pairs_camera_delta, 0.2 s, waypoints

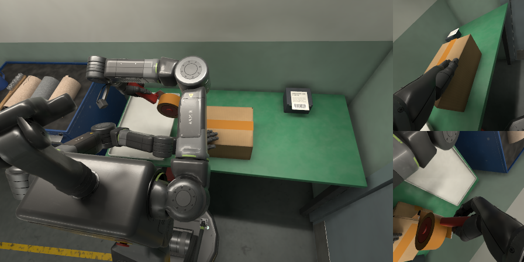R -201 -151 864, 83 13 54, -54 -3 84, 13, tips 14 29 124, 22 58 125, 4 56 123, -14 21 91, -14 29 78. L 11 93 931, 19 47 86, -78 60 -16, 30, tips 55 -104 74, 26 -143 97, 5 -154 101, -17 -145 98, -40 -123 85. Base. Camera 945, -12 -53 -84

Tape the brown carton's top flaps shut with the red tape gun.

R: position x=+34 y=-11 z=-33 rotation rx=+0.4 ry=-8.7 rz=+3.0 grip=-13 thumb thumb_x=+5 thumb_y=+36 thumb_z=-17 index index_x=-3 index_y=-25 index_z=-12 middle middle_x=+0 middle_y=-3 middle_z=-2 ring ring_x=-1 ring_y=-2 ring_z=-4 little little_x=+1 little_y=+1 little_z=-1 | L: position x=-1 y=+4 z=+6 rotation rx=-1.5 ry=-1.8 rz=+0.8 grip=-15 index index_x=+0 index_y=+0 index_z=+0 middle middle_x=-1 middle_y=+15 middle_z=+15 ring ring_x=+0 ring_y=+0 ring_z=+0 little little_x=+0 little_y=+0 little_z=-1
